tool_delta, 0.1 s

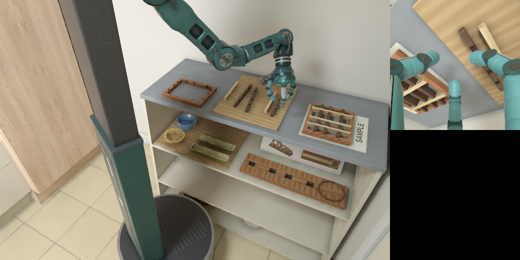R 346 657 980, 12 99 2, 10 -3 99, 46, tips 0 -32 152, 27 16 153, -27 15 153. Base. Camera 756, -1 64 77, 100 2 0

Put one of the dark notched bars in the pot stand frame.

R533553505491489490501t500501500i500501500m500501500 B500500500
